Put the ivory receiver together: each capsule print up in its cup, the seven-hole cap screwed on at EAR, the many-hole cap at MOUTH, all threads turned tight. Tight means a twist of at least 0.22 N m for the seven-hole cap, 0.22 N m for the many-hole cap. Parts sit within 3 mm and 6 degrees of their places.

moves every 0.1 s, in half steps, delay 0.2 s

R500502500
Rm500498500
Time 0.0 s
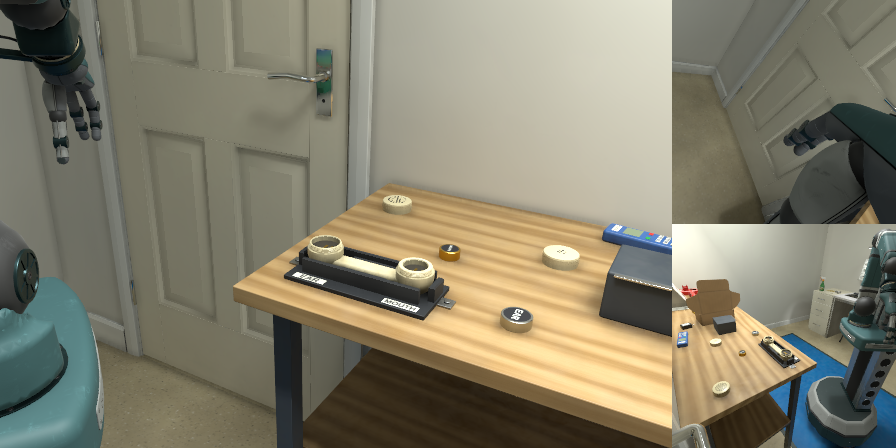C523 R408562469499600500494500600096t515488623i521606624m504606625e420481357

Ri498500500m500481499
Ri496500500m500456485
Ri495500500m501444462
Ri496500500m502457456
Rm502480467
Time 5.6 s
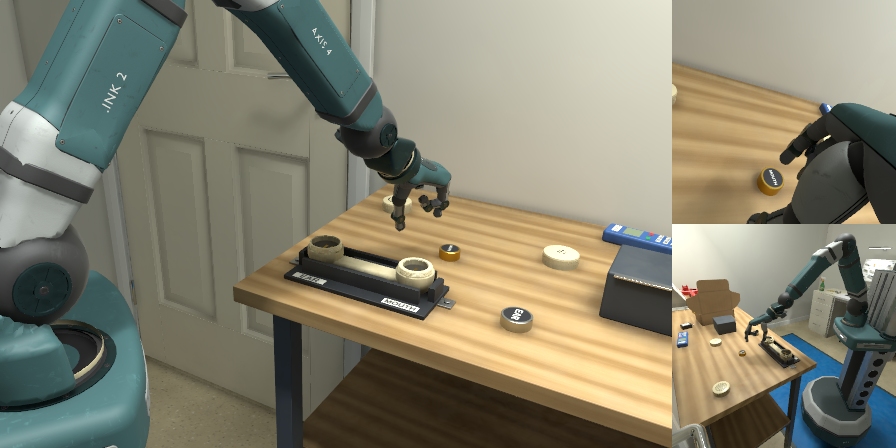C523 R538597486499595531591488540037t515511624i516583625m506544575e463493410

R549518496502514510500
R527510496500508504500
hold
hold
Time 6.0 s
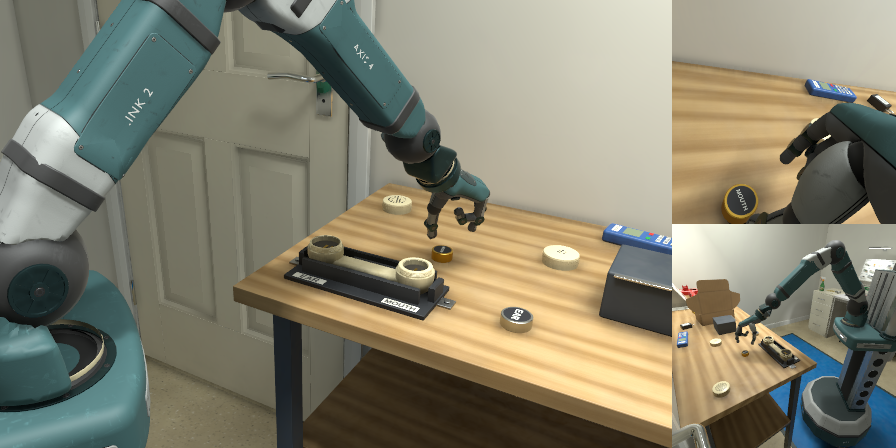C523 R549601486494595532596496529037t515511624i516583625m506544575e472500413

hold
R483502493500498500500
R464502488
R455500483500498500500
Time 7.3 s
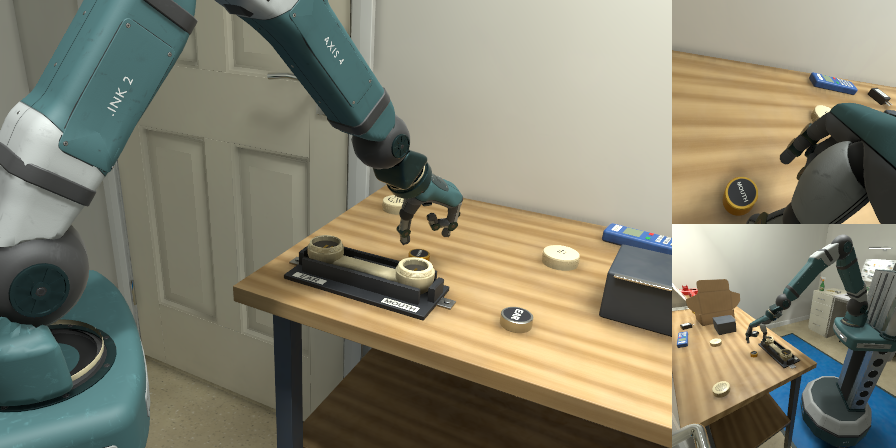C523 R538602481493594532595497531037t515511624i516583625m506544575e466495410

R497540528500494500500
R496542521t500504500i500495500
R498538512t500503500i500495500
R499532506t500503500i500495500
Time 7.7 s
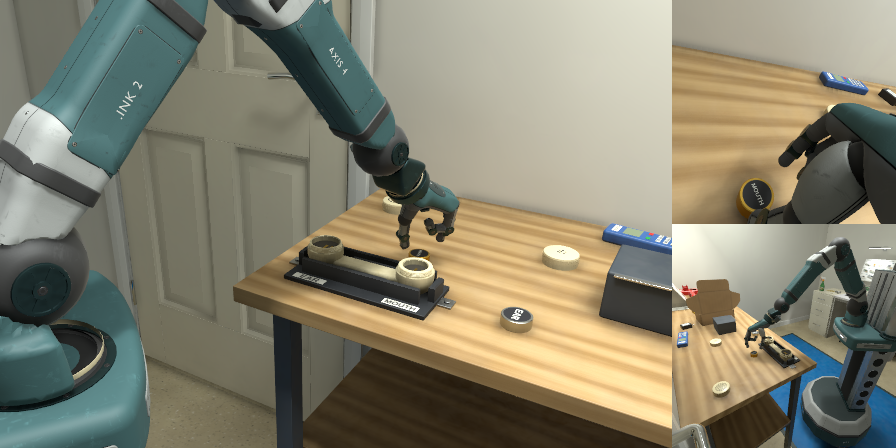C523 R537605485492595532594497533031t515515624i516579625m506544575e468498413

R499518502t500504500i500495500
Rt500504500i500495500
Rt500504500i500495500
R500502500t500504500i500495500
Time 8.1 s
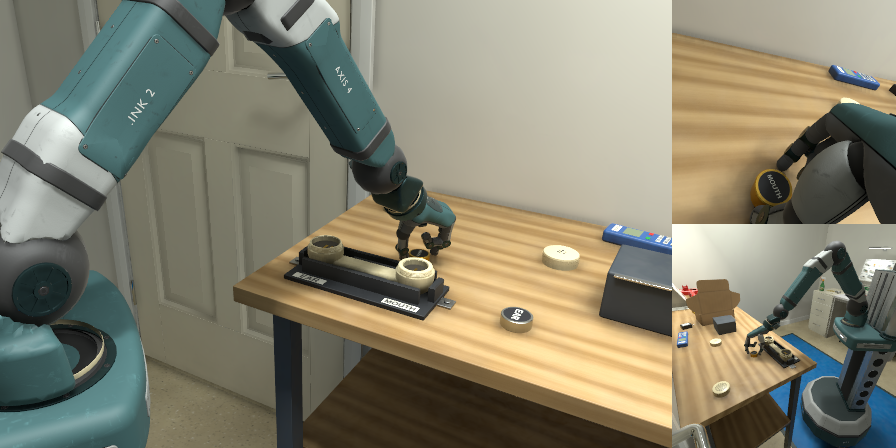C523 R537613487492594532594497534025t515519624i516573625m506544575e471501417

Rt500504500i500499500
Rt500504499i500496499m500500499
Rt500509498i500491498m500500497
Rt500512497i501486496
Rt501512497m500500497
Rt501513497i502486496m500500497
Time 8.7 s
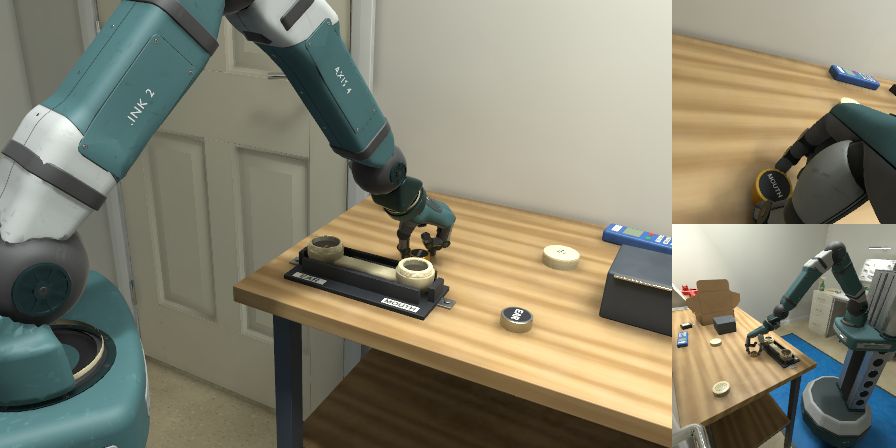C523 R537613487492594532594497534019t515523624i515569625m506544574e471501417

Ri502487497m500500497
Rm500500497
R500498500m500500497
R500480500
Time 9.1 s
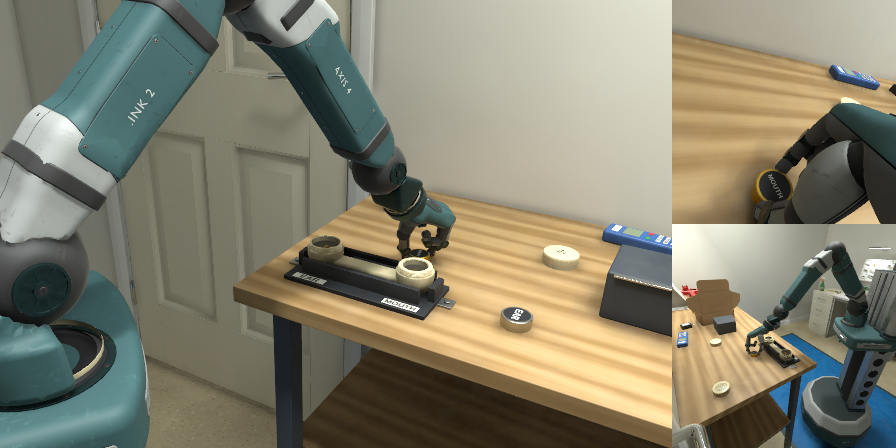C523 R537613487492594532594497534018t515523624i515568625m506544569e471501417

R499458497m500500497
R500436482500502500500
R503424463500504500500m500500497
R502422445500508500500
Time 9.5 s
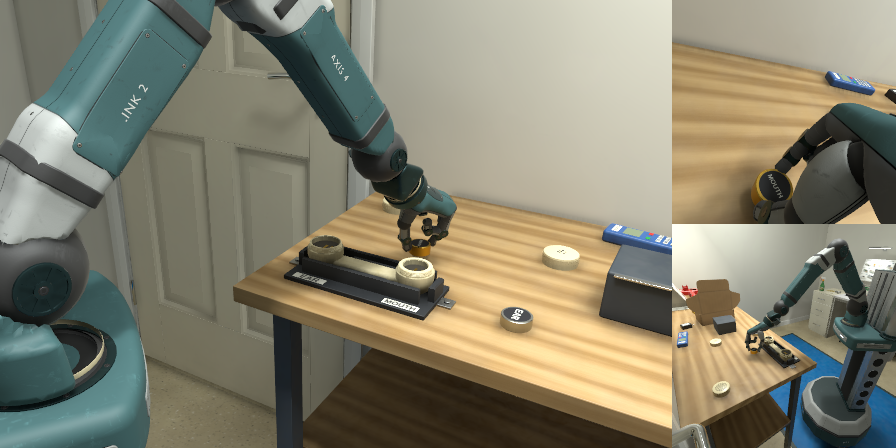C523 R537606486492594532594497534018t515523624i515568625m506544566e469499415

R497430431499510502500
R490448418499512502500m500501498
R483468410500512500500
R480488413500510500500
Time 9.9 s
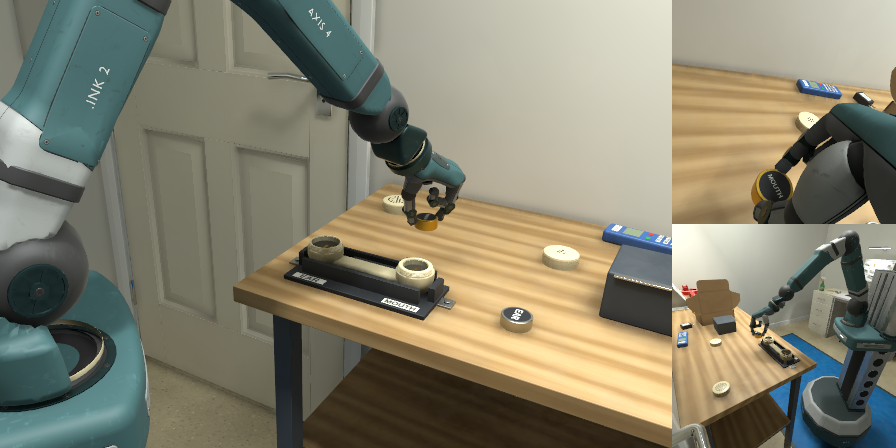C523 R537590474494594532596497527018t515523624i515568625m506544564e460490404

R481500423497510501500
R485508438499508502500
R490512454500506500500
R495508475500504500500
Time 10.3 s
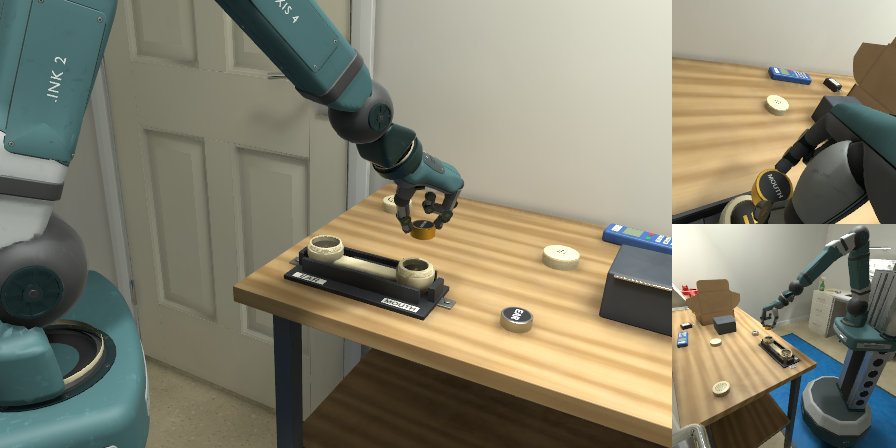C523 R533587457497594533598496520019t515523624i515568625m506545562e451484393

hold
hold
R501504498
R502506501
R500516518500496500500
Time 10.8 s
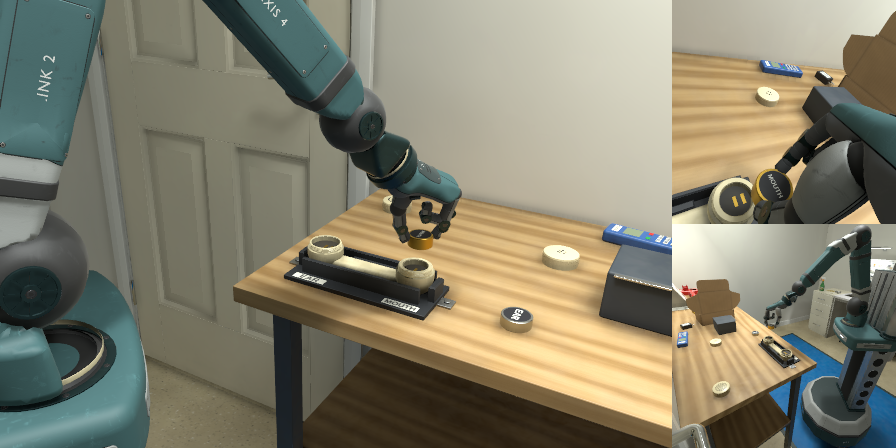C523 R531588452498594533598496517019t515523624i515568625m506545562e449483391

R500528534500492500500
R502536535
R501540525500496500500
R498536512
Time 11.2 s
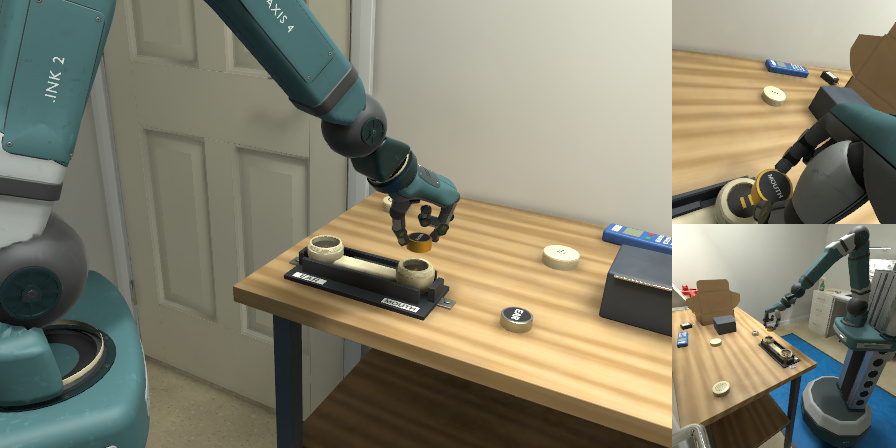C523 R532591456497595532598496520019t515523624i515568625m506545562e452484394

R499528506500498500500
R499520502
R500516500
R500512500
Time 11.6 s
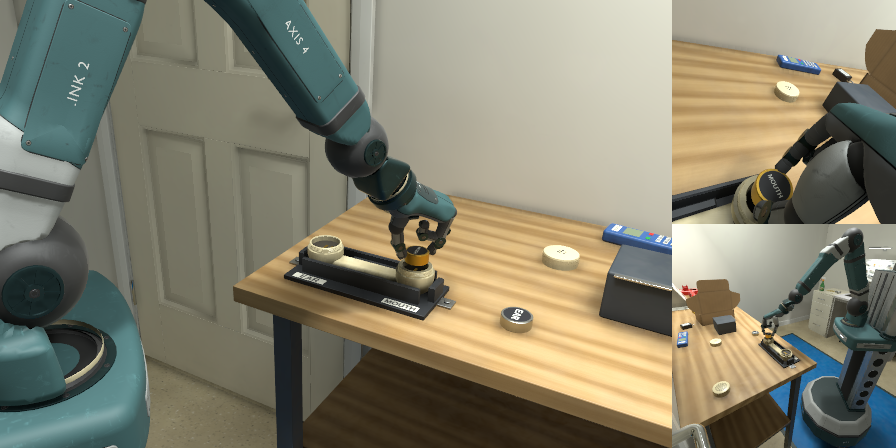C523 R532598459496595532598497522019t515523624i515568625m506545562e457487398

R500512500
hold
hold
hold
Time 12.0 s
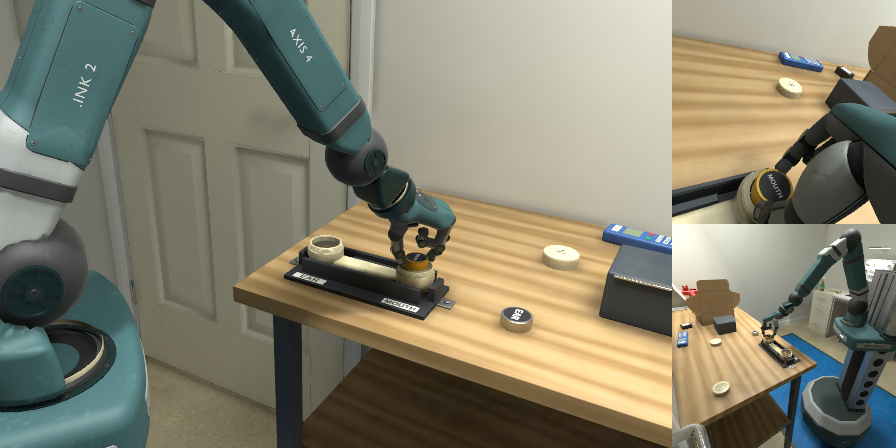C523 R532601459496595532597497522019t515523624i515568625m506545562e459488399

Rt501507499i501493499
R501500498t500499500i500499500
R501496498t500498500i500502500
R500492500t500496500i500504500
Rt500490500i500512500m500499503
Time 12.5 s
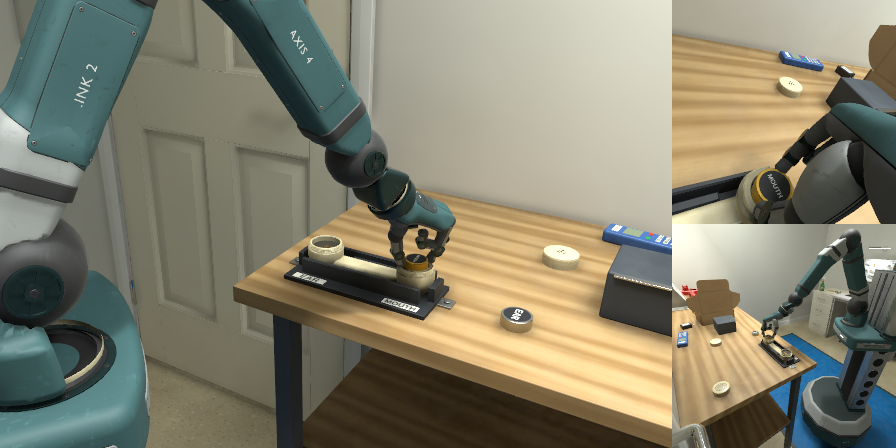C523 R532601459496595532597497522019t515523624i516569625m506545562e459488399

Rt500489500i500513500m500498507
Rt500493500i500509500m500499509
Rm500499507
R500498500t501497500i500504500m500501505
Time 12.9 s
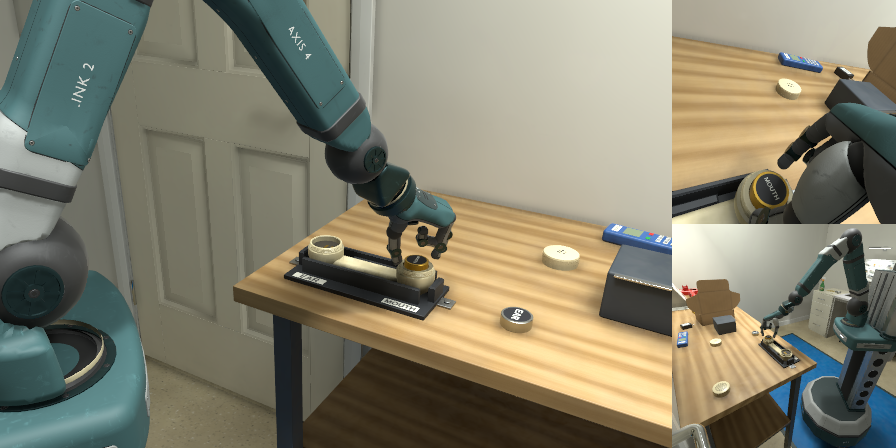C523 R532600459496595532598497522032t515514624i515579626m506544565e458487399

R500482500t501496500i500505500
R502464496t500496500m500501502
R514454487497498492500
R529456474496496487500
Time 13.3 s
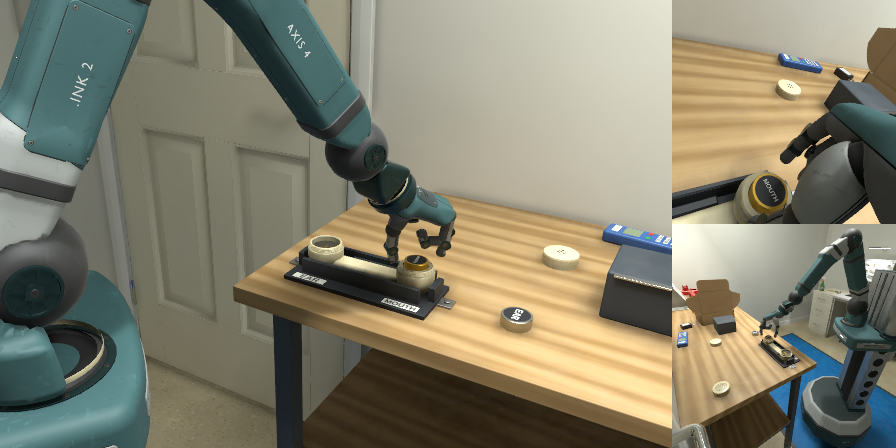C523 R532598459496595532598497522040t515509624i515585626m506544573e457487398

R548482460493498483500
R562510446493502483500
R569528441497510489500
R570532439499516497500
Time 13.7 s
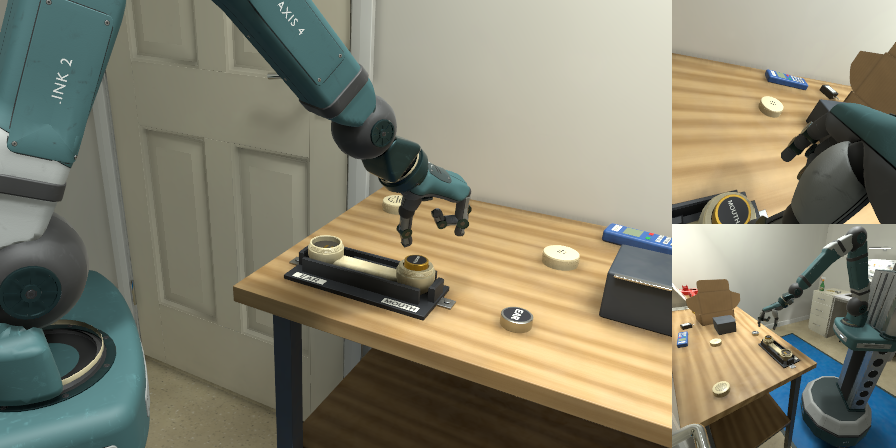C523 R536590455502595530597490524043t515507624i515587626m506544574e454485394

R566534442502522505500
R563534445506526510500
R552528452508524511500
R540520462506520510500
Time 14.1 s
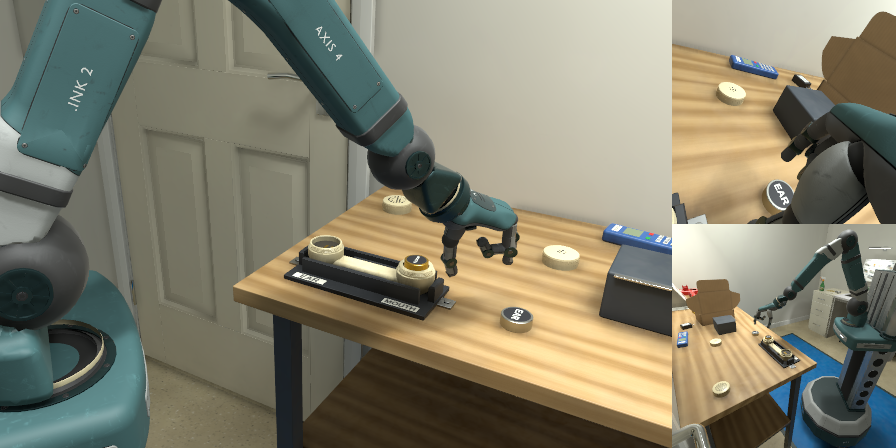C523 R552596442509596528598487514043t515507624i515587626m506544574e463489394

R530516473504516509500
R522512480503512508500
R511508488503506504500
hold
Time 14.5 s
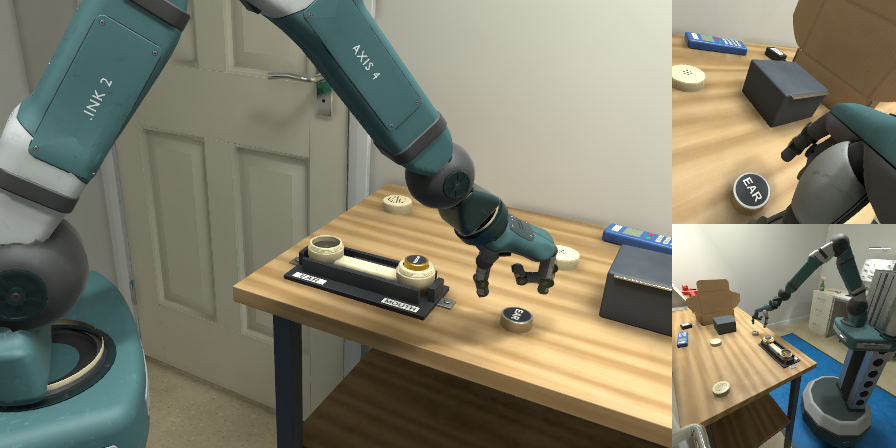C523 R561601435506595532600495498043t515507624i515587626m506544574e471492394

hold
hold
R505514512500498500500t500506500i500496500
R509528525500496500500
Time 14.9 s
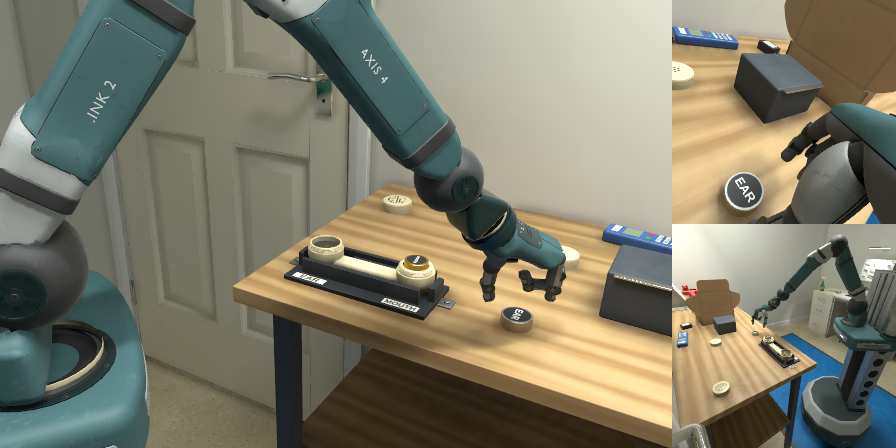C523 R563601433505595532600497495043t515507624i515587626m506544574e472493393

R511540526500496500500i500496500
R508544520500496500500t500504500i500496500
R505538512t500503500i500495500
R502532505t500503500
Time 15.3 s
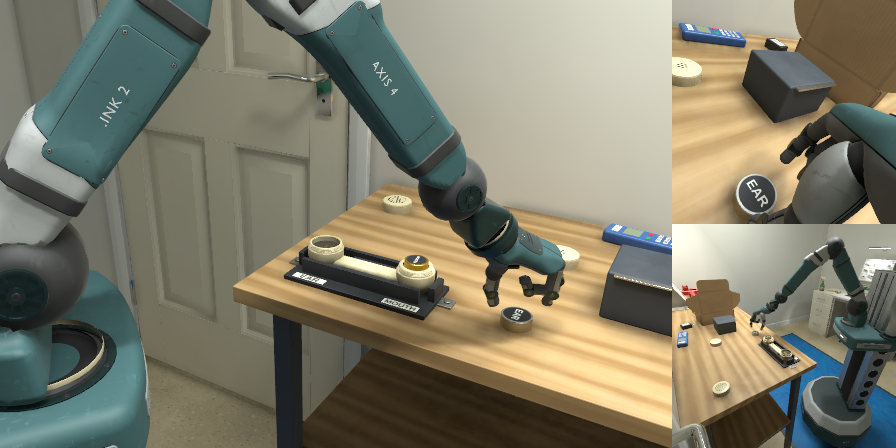C523 R564606437504595532600497497037t515512624i515583626m506544574e476496396

R499518502t500503500i499495500
Rt500504500i499495500
Ri500495500
R500504500t500504500i500494500
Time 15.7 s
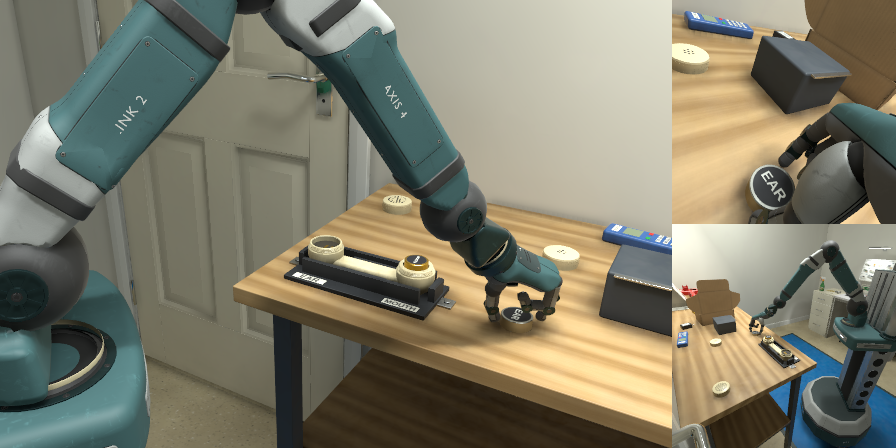C523 R565613439504595532600497498031t515515624i515578626m506544574e480499398

Rt500504500i500494500
Rt500501500i500497500
Rt501506499i501493498m500500499
Rt501511498i502488497m500500497
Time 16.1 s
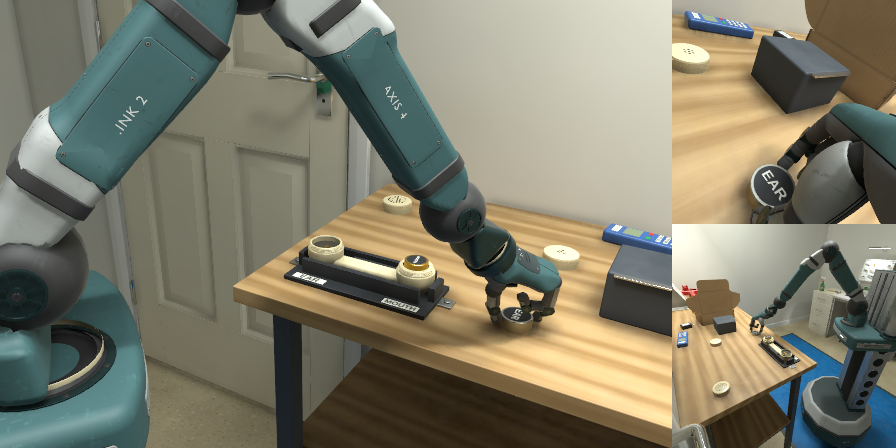C523 R565613439504595532600497498025t515518624i515573626m506544574e480499398

Rt501513498i502487497
Rt501514498i502487498m500500497
Rm500500497
Rm500500497
R500498500i501487497m500500497
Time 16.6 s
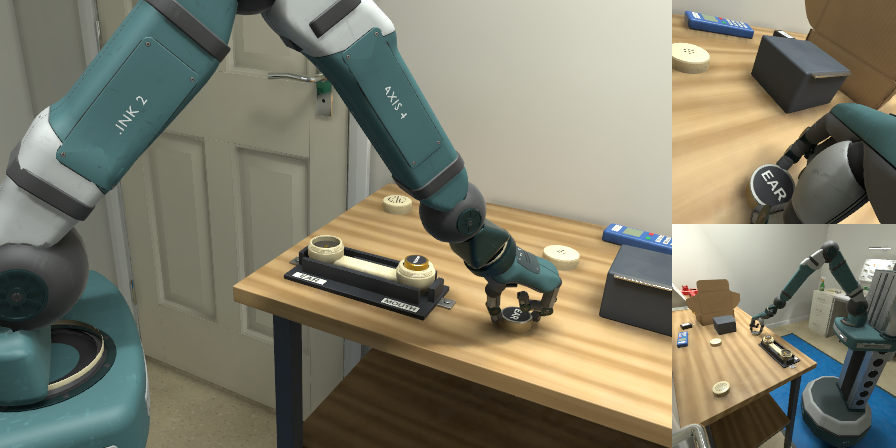C523 R565613439504595532600497498024t515519624i516572625m506544571e480499398

R500480500
R497458501m500500497
R482438513500496500500
R460432529500492500500
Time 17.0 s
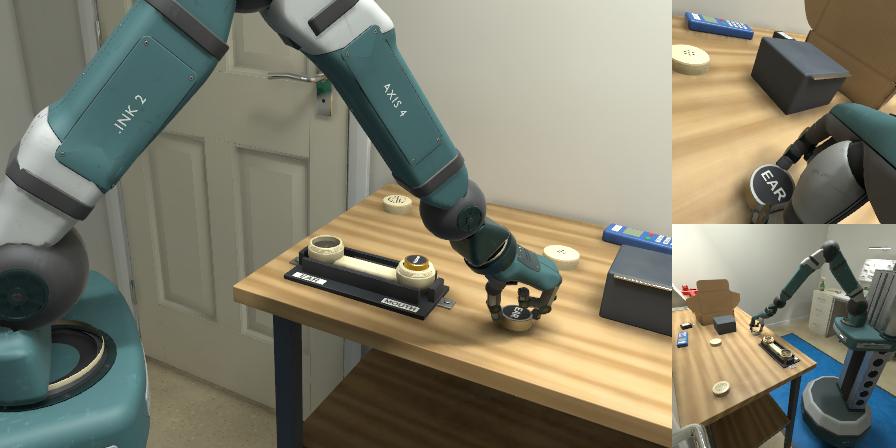C523 R565611439504595532600497498024t515519624i516572625m506544567e479498398

R443434540500488500500m500500497
R434440545500486500500
R428448548500484500500
R421456549499484502500
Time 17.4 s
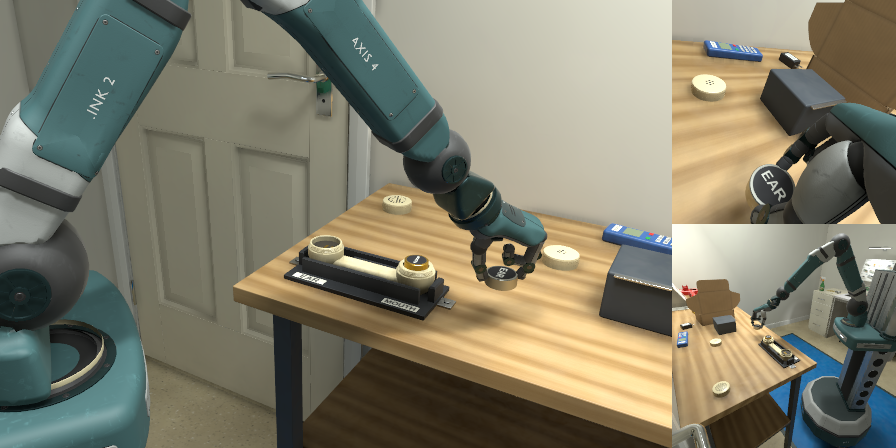C523 R557597444503595533600496503024t515519624i515572625m506544565e468491396

R414470548499484502500
R408482547499482502500
R405492548500480500500
R404500550502480501500
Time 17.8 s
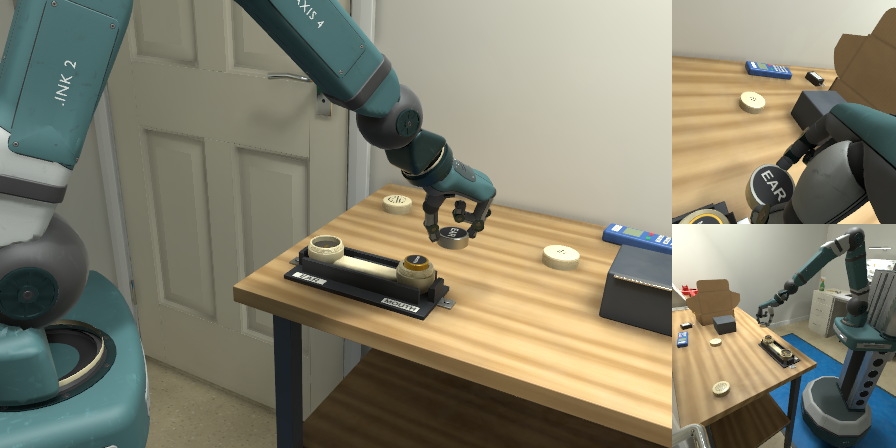C523 R543588452499595532599496513024t515519624i515572625m506544563e454485393

R403506549501480503500
R404510547499478502500
R413510543500480500500
R423510539502482501500
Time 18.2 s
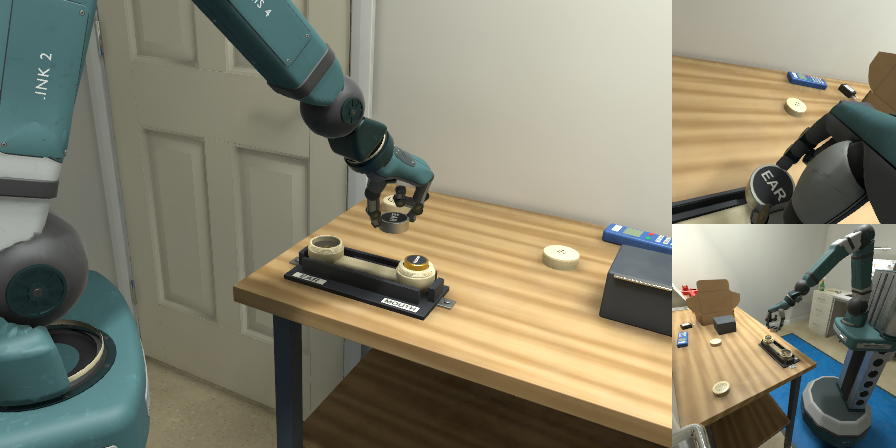C523 R520586462494595532596496529024t515519624i515572625m506544563e445482391

R439510531501486503500
R453508525500488500500
R472506515
R487504507
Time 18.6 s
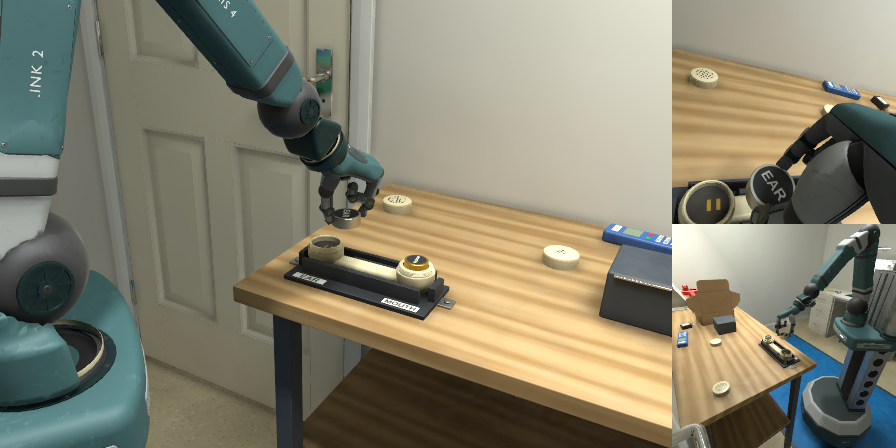C523 R505588469490595531591497542024t515519624i515572625m506544563e441481391

hold
hold
hold
hold
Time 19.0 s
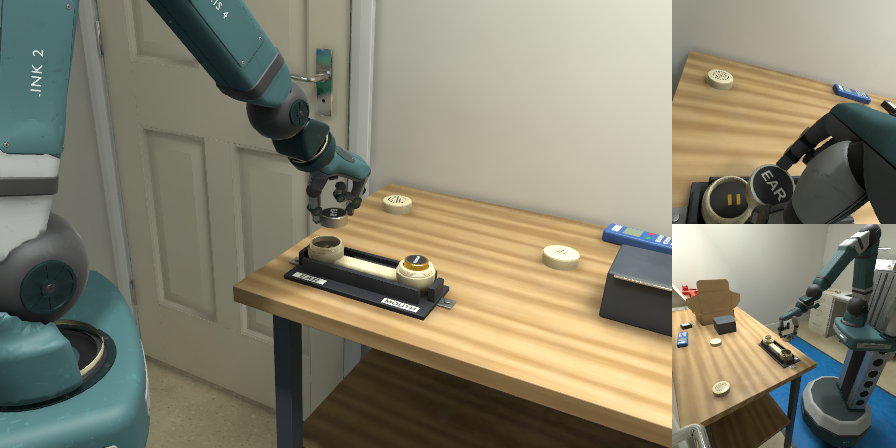C523 R501588471489595530589496545024t515519624i515572625m506544563e440481391

R493514519500496500500
R488528536500492500500
R490538537500492500500
R491540527
R493534514502498501500
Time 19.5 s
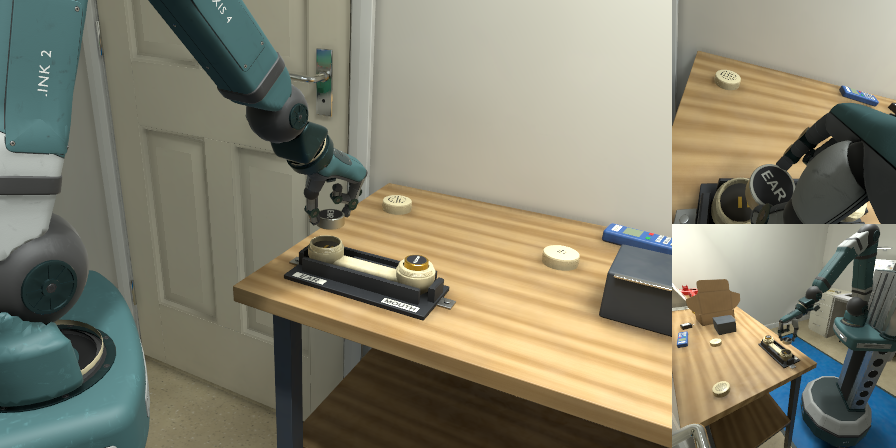C523 R500591475488595530588496547024t515519624i515572625m506544563e442482394

R497528505
R500520500
R500514500
R500514500
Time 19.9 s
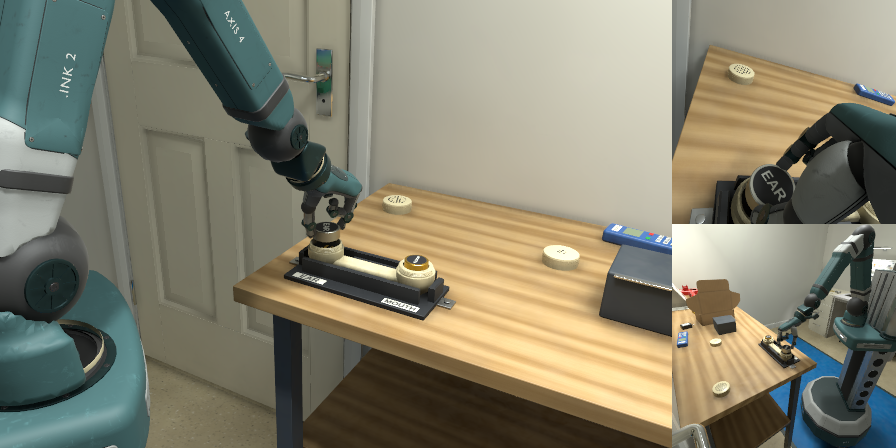C523 R498598479487594530587497549024t515519624i515572625m506544563e447485400

R500514500
hold
hold
hold
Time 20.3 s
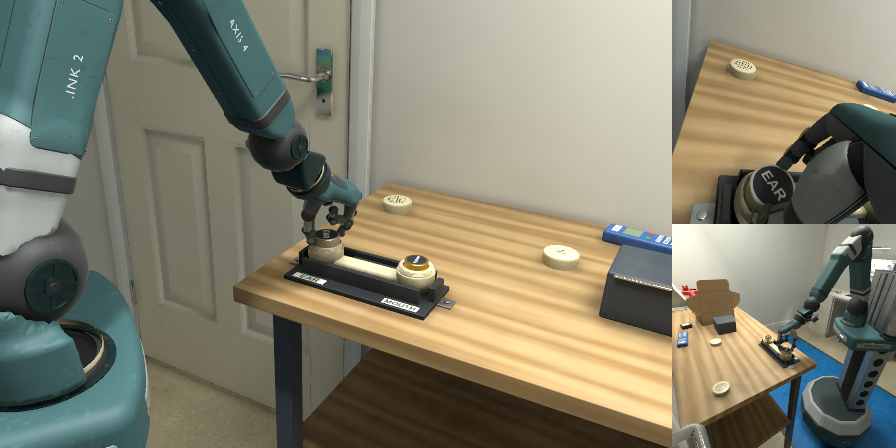C523 R498601479487594530587497549024t515519624i515572625m506544563e448485402

Rt501507499i501494499
R500500500t500499500i500499500
R500496500t500498500i500502500
R500492500t500496500i500504500
Rt500491500i500511500m500499503
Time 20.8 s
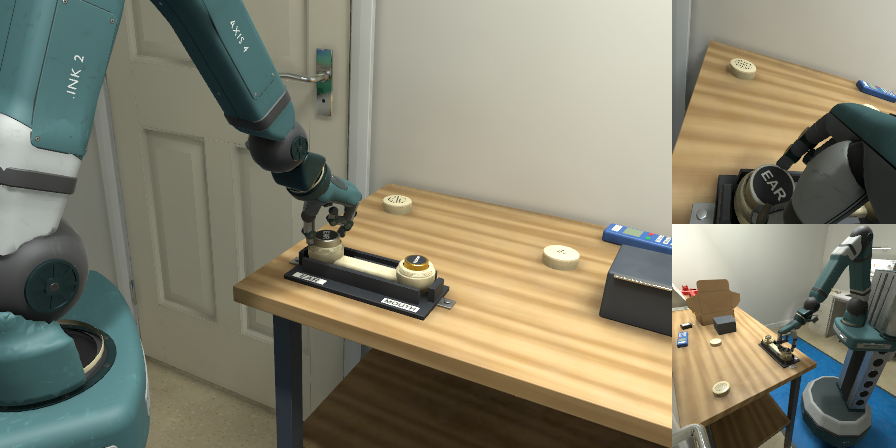C523 R498601479487594530587497549025t515518624i516573625m506544563e448485402

Rt500489500i500513500m500499506
Rt500492500i500510500m500501507
Rt500497500i500504500m500500506
R500498500t500496500i500505500m500500506
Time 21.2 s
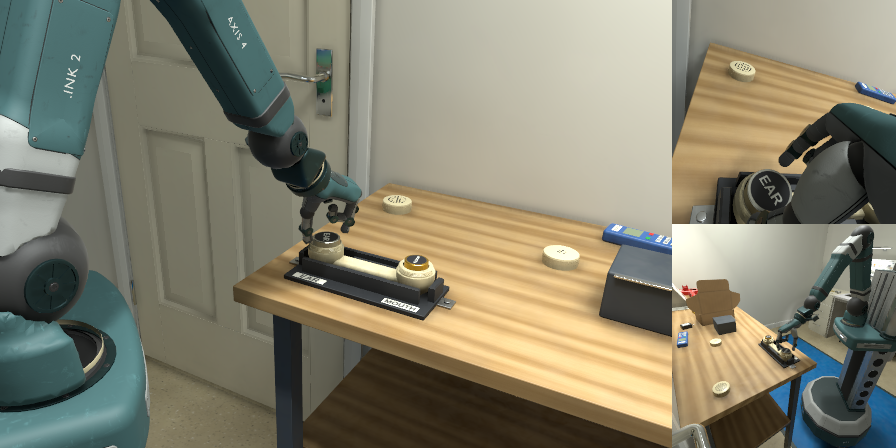C523 R498600479487594530587496549037t515510625i515582626m506543565e447485402

R500478500t500492500i500508500
R503458499499498497500
R525450499500496491500
R551454502502496483500
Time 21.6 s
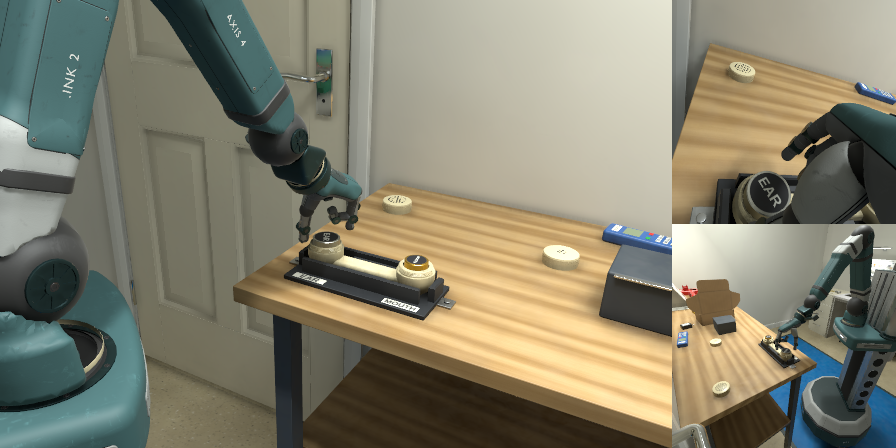C523 R498598479487594530587497549048t515504625i515590626m506543573e446484400

R575474503502496479500
R590494504501498476500
R599506504501502480500
R603512502501506485500
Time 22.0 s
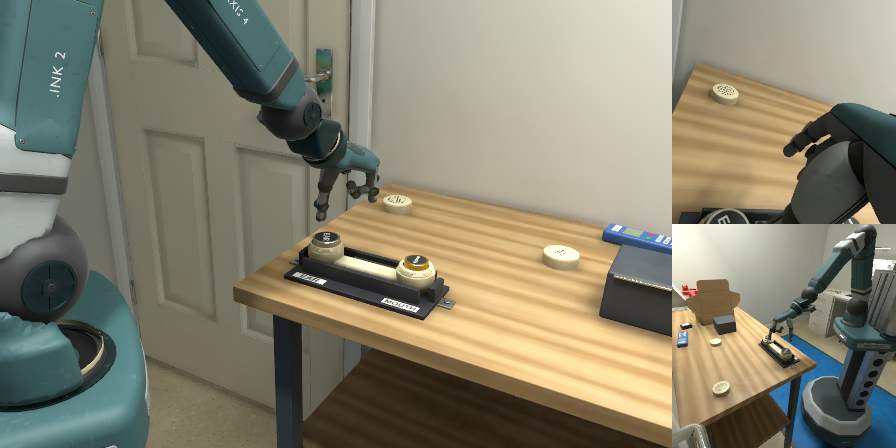C523 R508588479497595531585487551055t515499625i515594626m506543574e446483397

R605516498501510489500
R605518498502512492500
R605518498503512495500
R605518498503514499500
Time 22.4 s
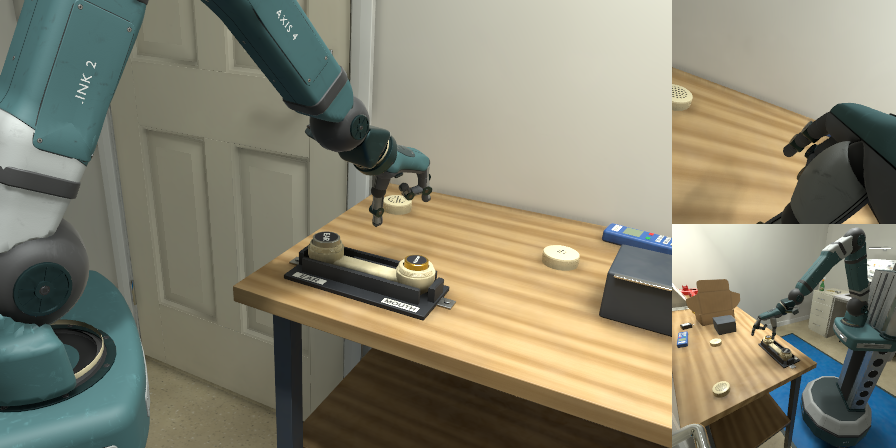C523 R528590480508595531584477549055t515499625i515594626m506543574e456488403

R605518498502514501500
R605518498503514504500
R605518498503516506500
R606520499503518511500
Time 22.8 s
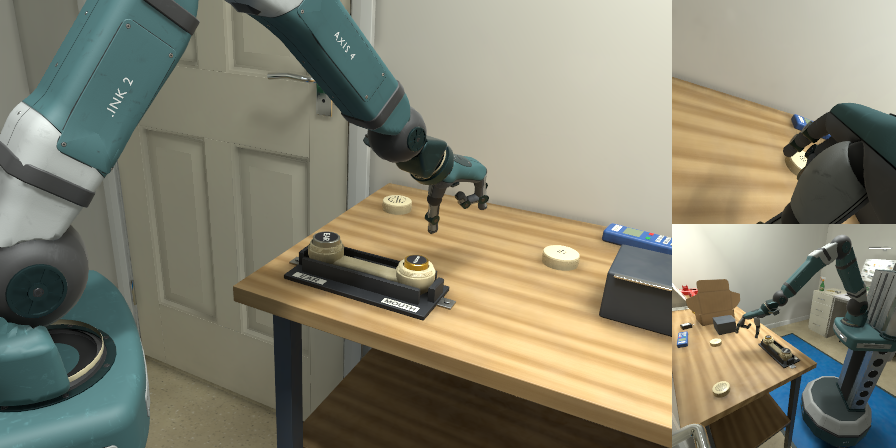C523 R550593481512594531588475541055t515499625i515594626m506543574e469496409

R607520497502518513500
R605520498503520515500
R596516498504520518500
R582516498502518517500
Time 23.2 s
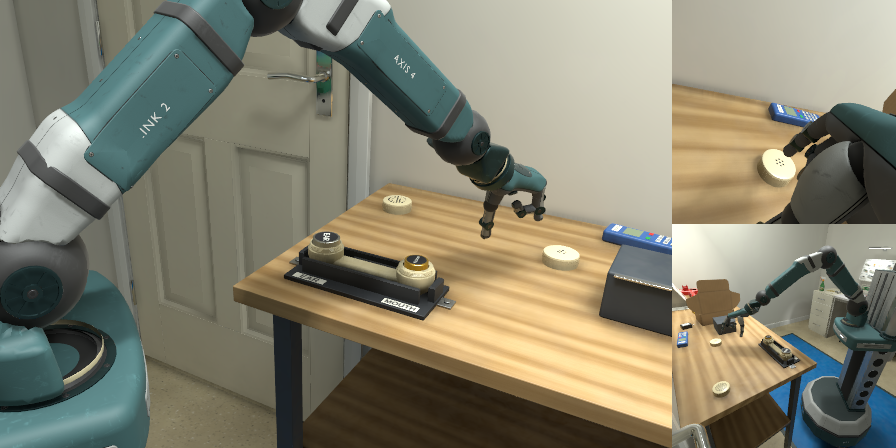C523 R575597481509595531594482528055t515499625i515594626m506543574e482507413

R564512497502514513500
R546510499502512510500
R524506497
R508504497502502501500
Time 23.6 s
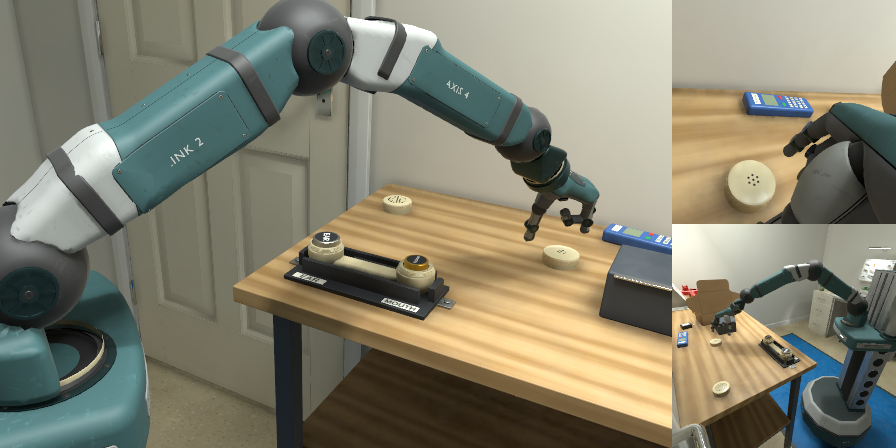C523 R591600482501595532598493517055t515499625i515594626m506543574e493522415

hold
hold
R503518515500498500500t500504500i500496500
R504534527
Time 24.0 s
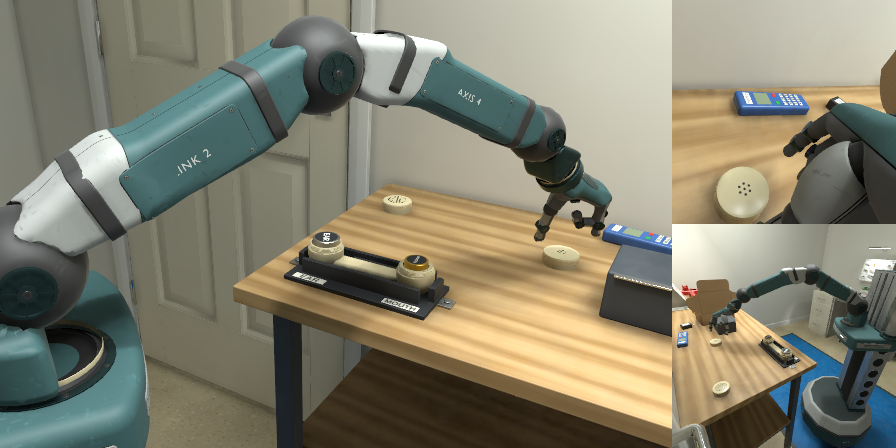C523 R595600481499595533599497513055t515499625i515594626m506543574e495526416

R504548527500496500500t500504500i500496500
R503550520t500504500i500496500
R502546513t500504500i500496500
R501536507i500496500
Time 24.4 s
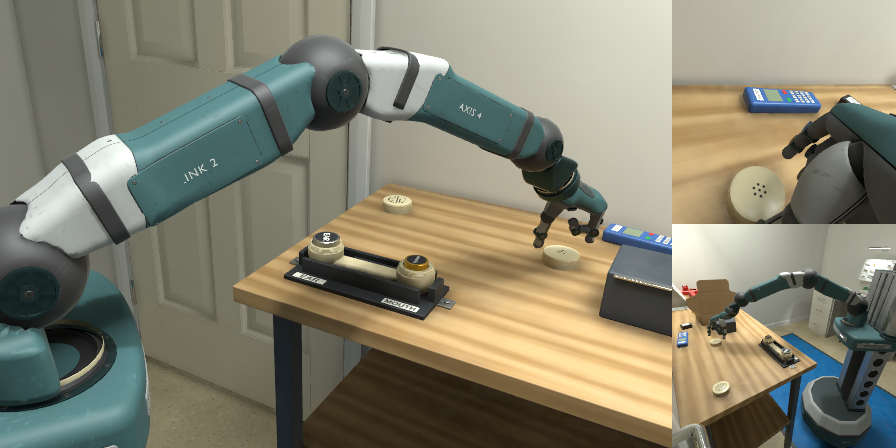C523 R596606486498595532599497514049t515503625i515590626m506543574e497532418

R501520503t500504500i500496500
R500508500i500496500
Rt500503500i500496500
Rt500503500i500496500
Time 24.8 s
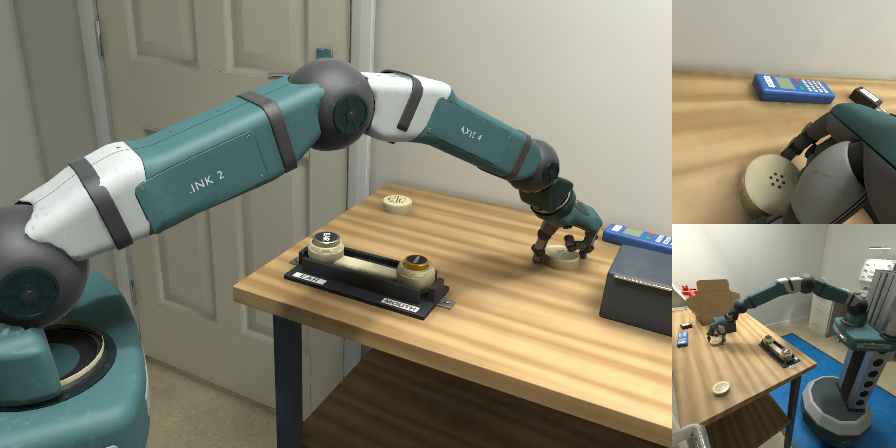C523 R596614488498595533599497515044t515506625i516586626m506543574e498537420

Rt500503500i500495500
Rt500503500
Rt500504500i500495500
Rt500503500i500497500
Rt500508499i500492499m500500498
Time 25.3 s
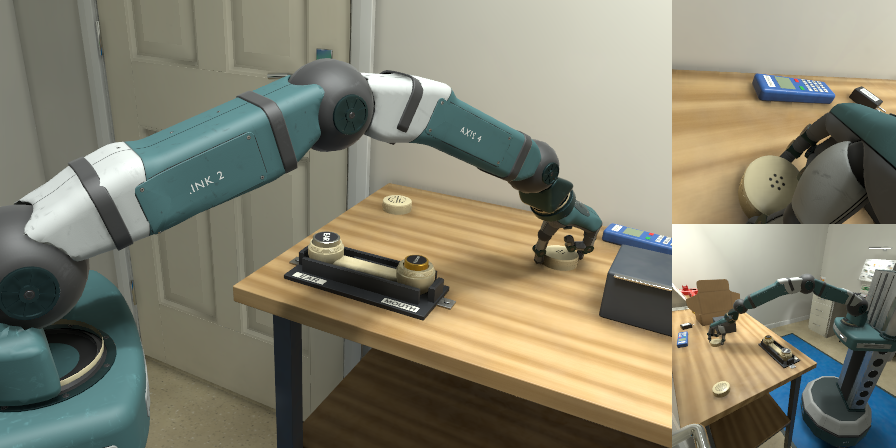C523 R596614488498595533599497515037t515510625i515579626m506543574e498537420

Rt501513499i501488498m500500497
Rm500500497
Rt500515499i501486498m500500497
R500498500m500500497
R500480500m500500497
R494460499m500500497
R469448491500498500500
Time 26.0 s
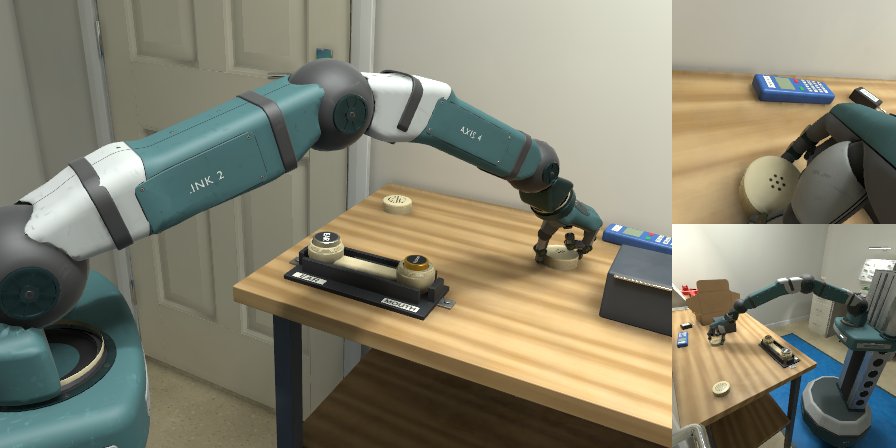C523 R596613488498595533599497515035t515511624i515578625m506543569e498537420

R440446485m500500497
R421452479500496500500
R410460478499496502500
R406466478499494502500m500501498
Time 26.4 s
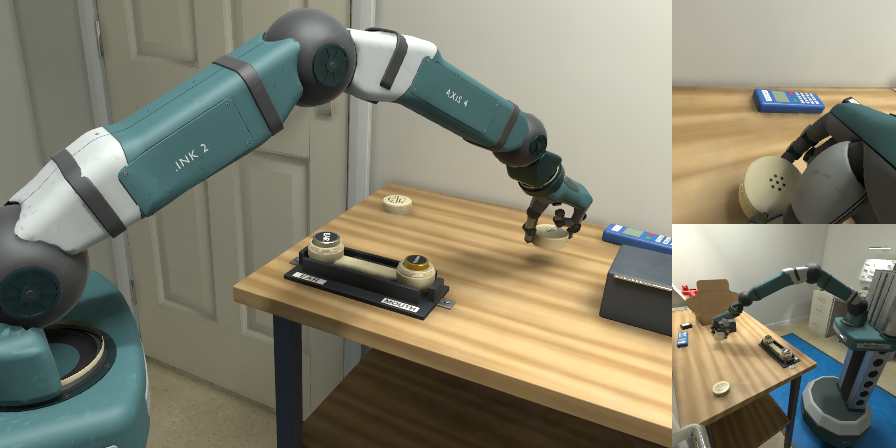C523 R588602485498594533599496516035t515511624i515578625m506543566e493524417

R405468480499494502500
R402472481499494502500
R401474482499492502500
R403474483499492502500
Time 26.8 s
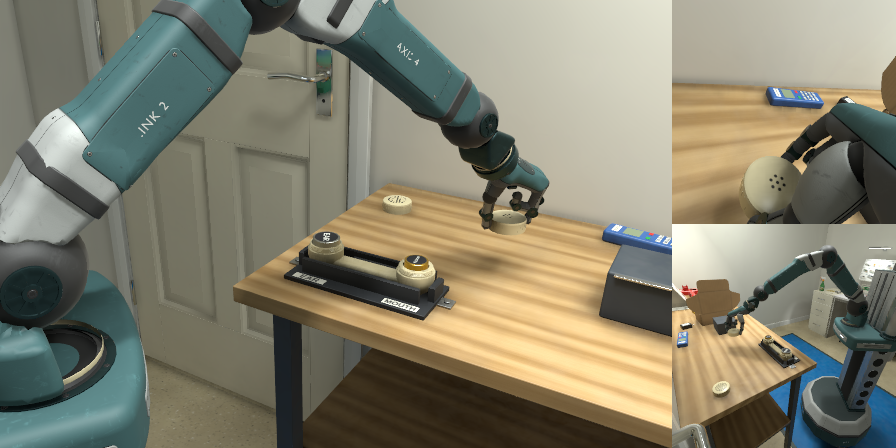C523 R570595481498594533598496519035t515511624i515578625m506544564e480505412

R402474485499492502500
R399478486499490502500
R398482488499490502500
R398486488499490502500
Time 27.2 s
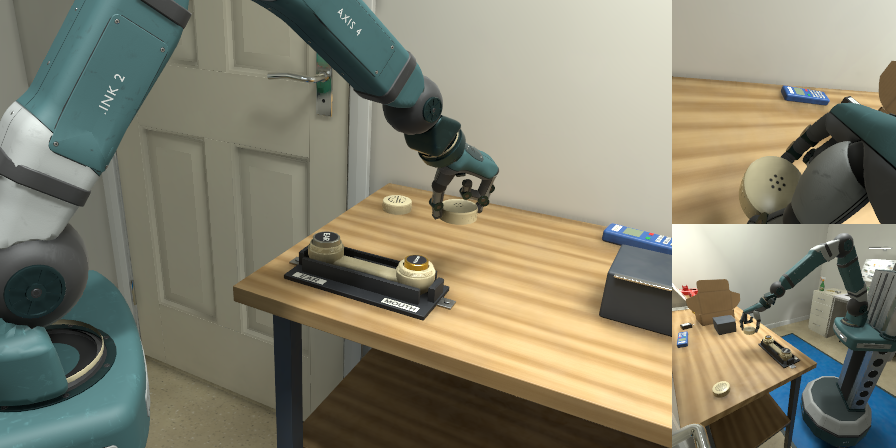C523 R549589477496594533597496524035t515511624i515578625m506544563e466493405

R397492490499488502500
R396496491499488502500
R398498492499486502500
R406500494499486502500
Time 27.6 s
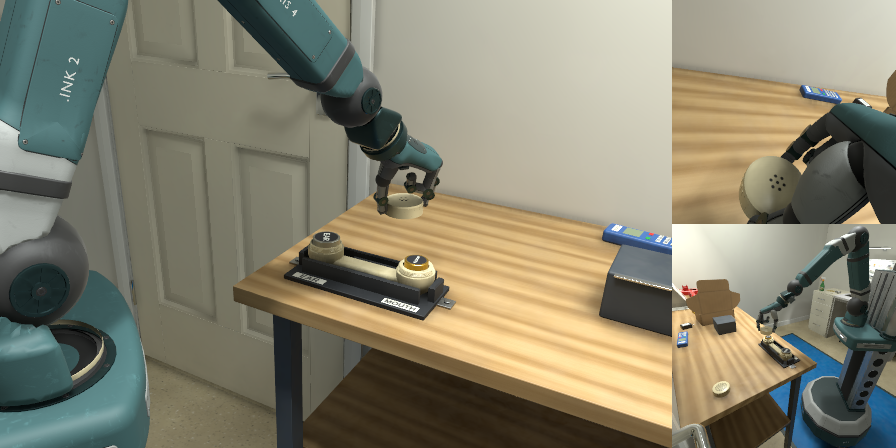C523 R525585473493594532594495533035t515511624i515578625m506544563e452485398

R417504495499488502500
R434506497499490502500
R451506499499492502500
R472504501
